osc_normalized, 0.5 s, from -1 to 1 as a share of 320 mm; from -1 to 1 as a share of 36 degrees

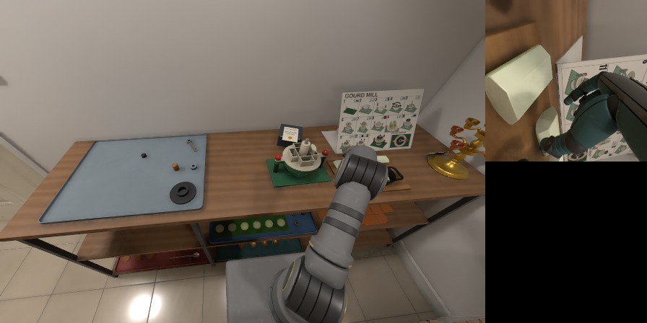R 554 -434 44, 1 -69 -72, 100 1 1, 35, tips 12 6 104, 12 72 105, 6 36 62. Base. Head -6 47. Camera 19 150 661, 68 -7 -73, -10 -99 0

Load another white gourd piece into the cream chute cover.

[0.001, -0.036, -0.037, 0.000, 0.000, 0.000, 0.39, 0.000, 0.025, 0.000, 0.000, -0.026, 0.000, 0.000, 0.000, 0.000, 0.000, 0.000, 0.000, 0.000, 0.000]
